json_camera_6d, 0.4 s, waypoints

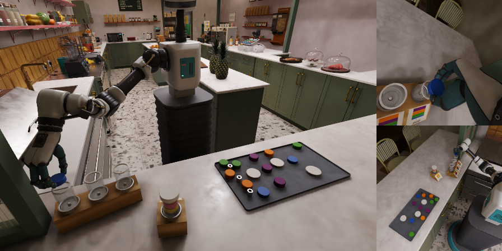R -387 153 556, 2 88 48, -13 48 -87, 36, tips 15 21 124, 24 71 125, 6 72 125, -10 42 56, -22 42 51. Base. Camera 580, -2 -88 -48
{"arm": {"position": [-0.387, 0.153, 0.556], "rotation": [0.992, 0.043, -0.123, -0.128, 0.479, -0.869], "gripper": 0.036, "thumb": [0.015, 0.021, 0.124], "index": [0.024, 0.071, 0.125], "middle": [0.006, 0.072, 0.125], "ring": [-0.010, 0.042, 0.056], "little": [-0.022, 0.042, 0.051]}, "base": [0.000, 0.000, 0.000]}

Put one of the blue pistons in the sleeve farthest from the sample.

{"arm": {"position": [-0.386, 0.174, 0.566], "rotation": [0.992, 0.042, -0.123, -0.128, 0.479, -0.868], "gripper": 0.019, "thumb": [0.020, 0.062, 0.108], "index": [0.021, 0.049, 0.118], "middle": [0.005, 0.053, 0.118], "ring": [-0.011, 0.042, 0.057], "little": [-0.021, 0.041, 0.051]}, "base": [0.000, 0.000, 0.000]}
